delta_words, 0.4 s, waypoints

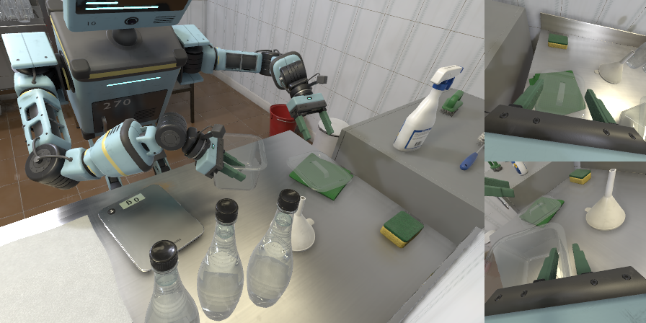R 39 479 574, 82 57 7, 4 8 -100, 28. L 274 432 727, 39 57 -73, -88 0 -47, 80. Camera 566, 6 61 79, 100 -9 0

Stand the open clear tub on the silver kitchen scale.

R up 7 near 1 close 28 L right 0
